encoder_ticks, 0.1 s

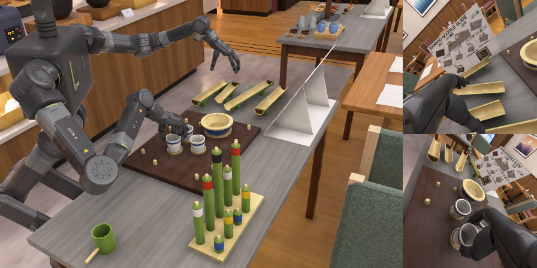R joints 44 32 -61 125 26 -85 46, 399 -49 75, 0 -1 -100, 90 43 0, 48, tips 15 14 124, 24 76 125, 6 76 126, -10 43 56, -22 42 51. L joints 60 47 -35 77 64 -74 -7, 610 354 174, 0 0 -100, -93 36 0, 96, tips 15 12 123, 21 -106 124, 4 -106 125, -13 -107 122, -28 -104 102. Torso joints 256. Base. Camera 566 -1156 801, -5 84 -54, 100 1 -6
2549,2414,1359,3473,2348,1083,2570,48,15,14,124,24,76,125,6,76,126,-10,43,56,-22,42,51,2728,2579,1654,2924,2778,1211,1965,96,15,12,123,21,-106,124,4,-106,125,-13,-107,122,-28,-104,102,256,0,0,2048

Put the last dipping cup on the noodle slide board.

2541,2416,1355,3468,2339,1093,2570,33,15,25,123,24,70,125,6,70,124,-10,43,56,-22,42,51,2728,2579,1654,2924,2778,1211,1965,96,15,12,123,21,-106,124,4,-106,125,-13,-107,122,-28,-104,102,256,0,0,2048
